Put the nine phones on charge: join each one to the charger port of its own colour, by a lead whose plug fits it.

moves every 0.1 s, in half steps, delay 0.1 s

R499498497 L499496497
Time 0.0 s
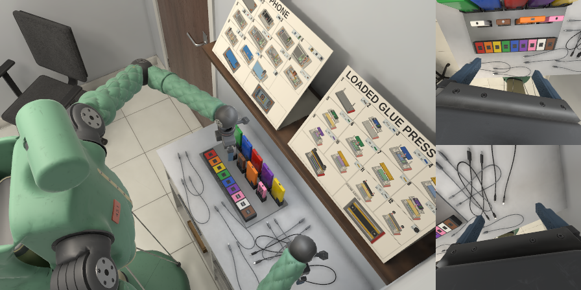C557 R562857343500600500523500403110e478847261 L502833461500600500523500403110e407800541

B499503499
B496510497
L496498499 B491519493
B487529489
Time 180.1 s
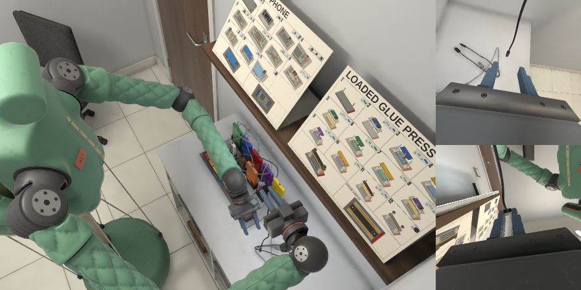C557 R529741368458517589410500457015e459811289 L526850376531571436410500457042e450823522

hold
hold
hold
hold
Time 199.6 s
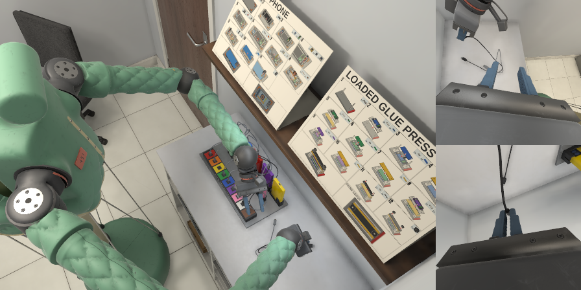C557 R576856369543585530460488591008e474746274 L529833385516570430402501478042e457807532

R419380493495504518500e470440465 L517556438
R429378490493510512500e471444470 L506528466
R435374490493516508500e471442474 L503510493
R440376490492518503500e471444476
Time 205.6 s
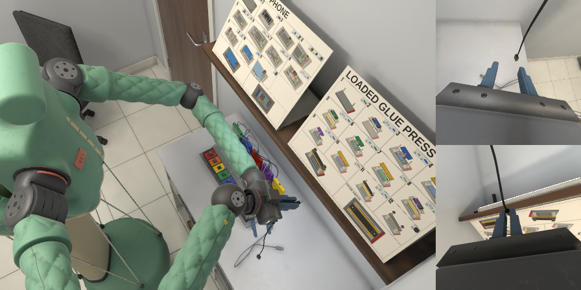C557 R549740357585550518479500598008e433708241 L534845371515571431402500479042e461812518

hold
hold
hold
hold
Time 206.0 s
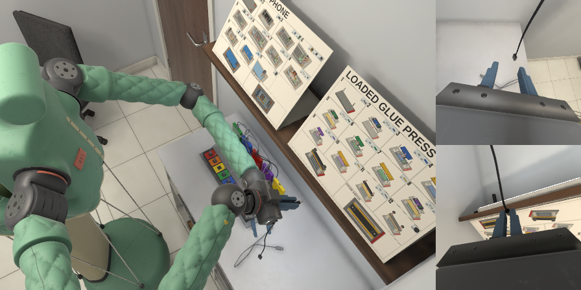C557 R549740357585550518479500598008e433708241 L534845371515571431402500479042e461812518

hold
hold
hold
hold
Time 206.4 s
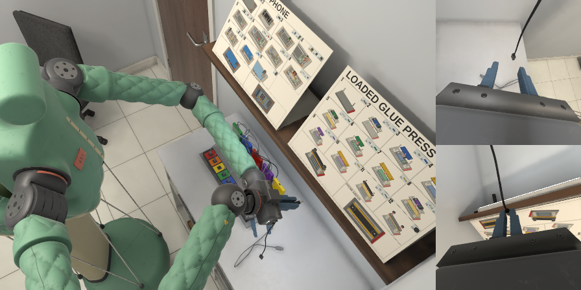C557 R549740357585550518479500598008e433708241 L534845371515571431402500479042e461812518

hold
hold
hold
hold
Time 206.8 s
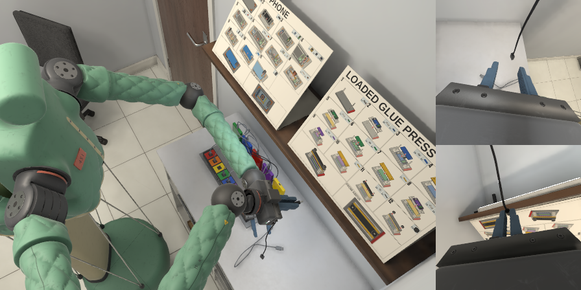C557 R549740357585550518479500598008e433708241 L534845371515571431402500479042e461812518

hold
hold
hold
hold
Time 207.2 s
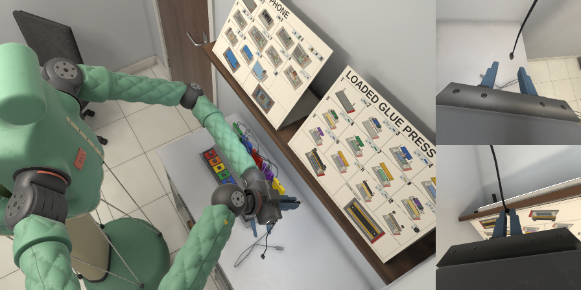C557 R549740357585550518479500598008e433708241 L534845371515571431402500479042e461812518

hold
hold
hold
hold
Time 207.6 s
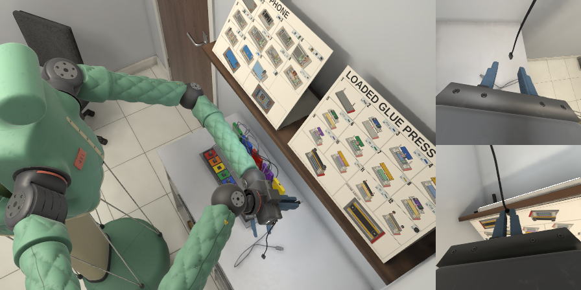C557 R549740357585550518479500598008e433708241 L534845371515571431402500479042e461812518

hold
hold
hold
hold
L506498500504508501500
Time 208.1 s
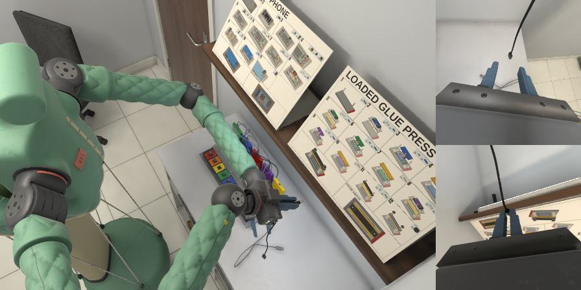C557 R549740357585550518479500598008e433708241 L534845371515571431402500479042e461812518

L517500500507518503500
L531498497513538501500
L535500498515558499500
L536492495513574501500
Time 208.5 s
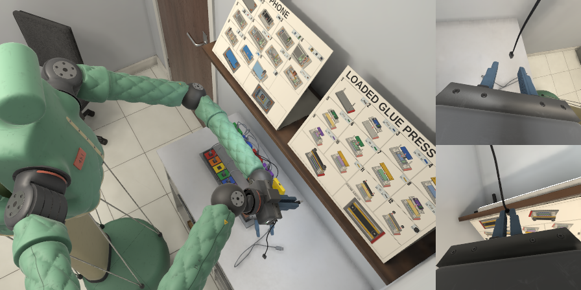C557 R549740357585550518479500598008e433708241 L538846370505574433400500493042e465808513

L534492496506582502500
L529492492494584504500
R494496504501500498500 L522496487486580508500
L497514475484564509500
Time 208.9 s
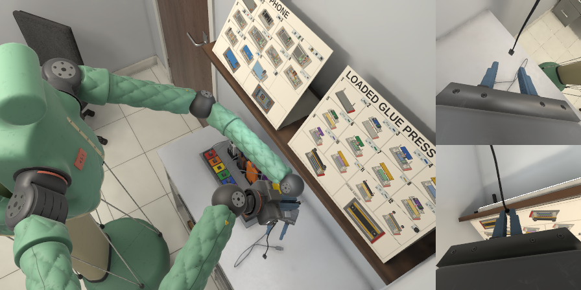C557 R549741357585550518479500598008e433708241 L546845369469576443411498546042e475799493

L472534466485544507500
L468536473490522505500
L480520486
L492506499
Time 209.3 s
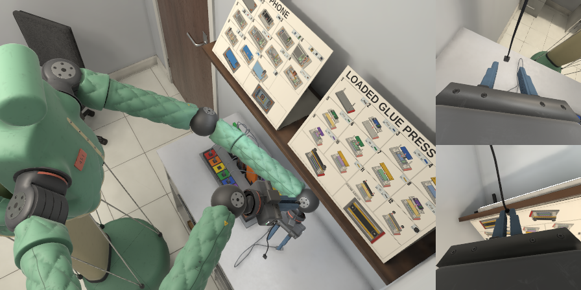C557 R549741357585550518479500598008e433708241 L544851363446568450432500573042e476799473

hold
hold
hold
L490512488501500498500
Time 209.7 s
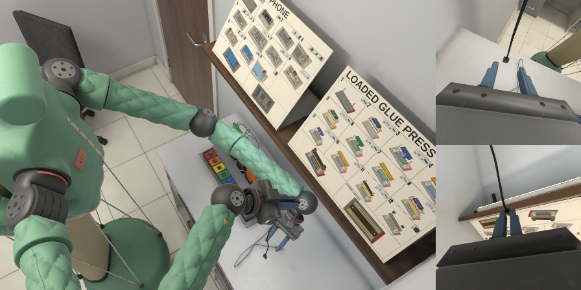C557 R549740357585550518479500598008e433708241 L543852362446568450432500573042e476800473

L483526478e497500456
L474534473
L474532477499500497500
L474530479
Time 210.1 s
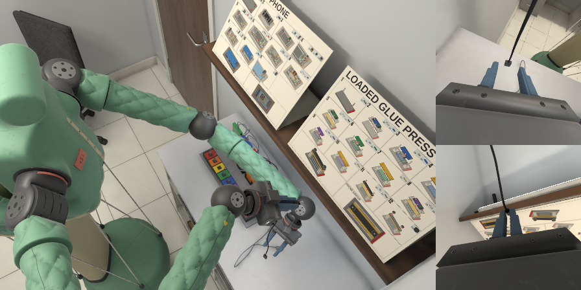C557 R549741357585550518479500598008e433708241 L540857358447569450432501574042e475801470

L479524483
L485512490
hold
hold
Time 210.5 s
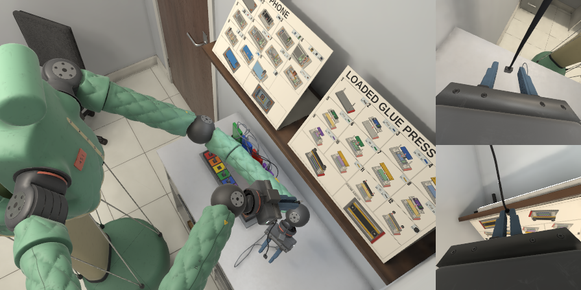C557 R549740357585550518479500598008e433708241 L537863354447569450432502574042e473805468

hold
L497498503500500500460
L497498503500500500460
L497496503500500500460
hold
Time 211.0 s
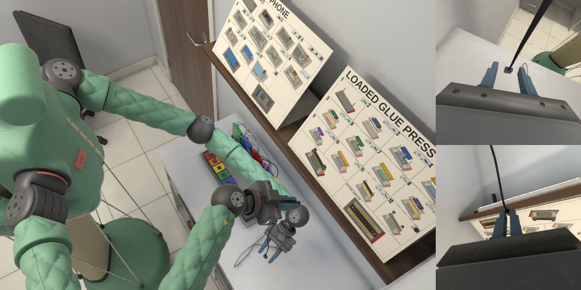C557 R549741357585550518479500598008e433708241 L536863354447569450432501574042e473805468

L497496501500500500478
hold
R495502507499500502500 L494496504503496499500
R490514515 L489496513507486498500
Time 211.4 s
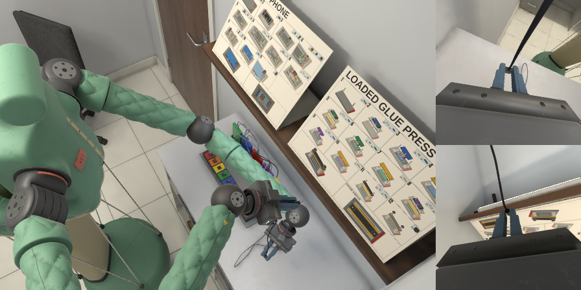C557 R549741357585550518479500598008e433708241 L537863354447569450432501574015e473805468

R481532538498502506500 L477496526516474498500
R471552564496504511500 L462492543525458497500e496506590
R462566588495510518500 L447486559530446494500
R456572603497514525500e594474579 L434482571534436496500
